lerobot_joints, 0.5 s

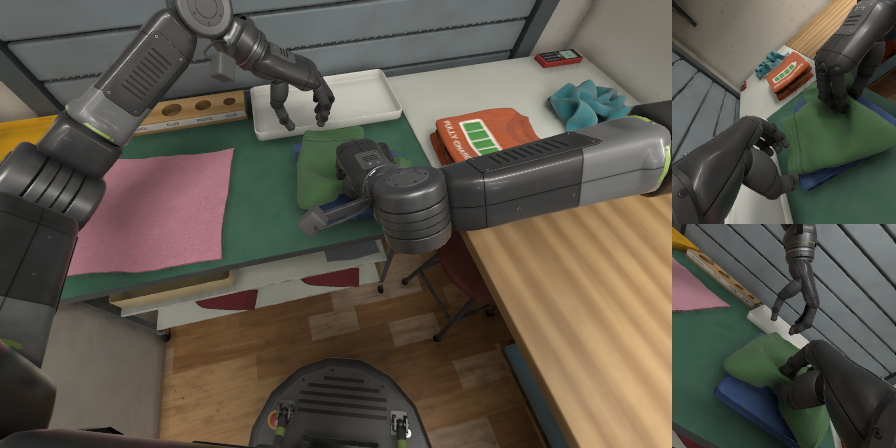R joints 104 25 -106 128 -153 75 -83, 463 19 861, 31 12 -94, 88 34 34, 3, tips 17 39 124, 22 57 127, 7 57 126, -12 46 120, -28 49 109. L joints 79 32 -53 81 90 -78 -32, 579 106 895, 2 -6 -100, -29 96 -6, 40, tips 15 -19 124, 21 -74 125, 4 -74 125, -12 -75 122, -28 -77 109. Torso joints 190. Base. Head 5 50. Camera 144 7 1257, 51 5 -86, 8 -100 -1
{"right_j1.pos": 104.4, "right_j2.pos": 25.1, "right_j3.pos": -106.4, "right_j4.pos": 127.7, "right_j5.pos": -153.3, "right_j6.pos": 75.2, "right_j7.pos": -82.6, "right_grip.pos": 4, "right_thumb_x.pos": 16.9, "right_thumb_y.pos": 38.9, "right_thumb_z.pos": 124.0, "right_index_x.pos": 21.8, "right_index_y.pos": 57.3, "right_index_z.pos": 127.5, "right_middle_x.pos": 6.6, "right_middle_y.pos": 57.4, "right_middle_z.pos": 126.0, "right_ring_x.pos": -11.6, "right_ring_y.pos": 46.1, "right_ring_z.pos": 119.8, "right_little_x.pos": -28.0, "right_little_y.pos": 49.4, "right_little_z.pos": 109.3, "left_j1.pos": 79.0, "left_j2.pos": 32.3, "left_j3.pos": -52.7, "left_j4.pos": 81.2, "left_j5.pos": 90.0, "left_j6.pos": -77.9, "left_j7.pos": -32.3, "left_grip.pos": 42, "left_thumb_x.pos": 15.2, "left_thumb_y.pos": -19.5, "left_thumb_z.pos": 123.9, "left_index_x.pos": 21.1, "left_index_y.pos": -74.4, "left_index_z.pos": 125.3, "left_middle_x.pos": 4.1, "left_middle_y.pos": -74.4, "left_middle_z.pos": 125.0, "left_ring_x.pos": -12.3, "left_ring_y.pos": -75.2, "left_ring_z.pos": 121.8, "left_little_x.pos": -27.7, "left_little_y.pos": -76.5, "left_little_z.pos": 109.4, "t1.pos": 190.1, "forward.pos": 0.0, "left.pos": 0.0, "turn_left.pos": 0.0, "pan.pos": 4.9, "tilt.pos": 50.1}

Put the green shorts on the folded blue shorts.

{"right_j1.pos": 104.3, "right_j2.pos": 25.1, "right_j3.pos": -106.4, "right_j4.pos": 127.8, "right_j5.pos": -153.4, "right_j6.pos": 75.1, "right_j7.pos": -82.6, "right_grip.pos": 0, "right_thumb_x.pos": 21.7, "right_thumb_y.pos": 81.1, "right_thumb_z.pos": 97.9, "right_index_x.pos": 18.5, "right_index_y.pos": 25.9, "right_index_z.pos": 112.4, "right_middle_x.pos": 5.2, "right_middle_y.pos": 42.1, "right_middle_z.pos": 118.2, "right_ring_x.pos": -11.3, "right_ring_y.pos": 44.1, "right_ring_z.pos": 118.8, "right_little_x.pos": -27.8, "right_little_y.pos": 50.1, "right_little_z.pos": 109.2, "left_j1.pos": 78.0, "left_j2.pos": 28.9, "left_j3.pos": -53.6, "left_j4.pos": 77.6, "left_j5.pos": 89.5, "left_j6.pos": -76.6, "left_j7.pos": -35.9, "left_grip.pos": 42, "left_thumb_x.pos": 15.3, "left_thumb_y.pos": -19.2, "left_thumb_z.pos": 123.9, "left_index_x.pos": 21.1, "left_index_y.pos": -74.1, "left_index_z.pos": 125.3, "left_middle_x.pos": 4.0, "left_middle_y.pos": -74.3, "left_middle_z.pos": 125.0, "left_ring_x.pos": -12.4, "left_ring_y.pos": -74.8, "left_ring_z.pos": 121.8, "left_little_x.pos": -27.7, "left_little_y.pos": -76.6, "left_little_z.pos": 109.4, "t1.pos": 190.1, "forward.pos": 0.0, "left.pos": 0.0, "turn_left.pos": 0.0, "pan.pos": 5.0, "tilt.pos": 50.0}
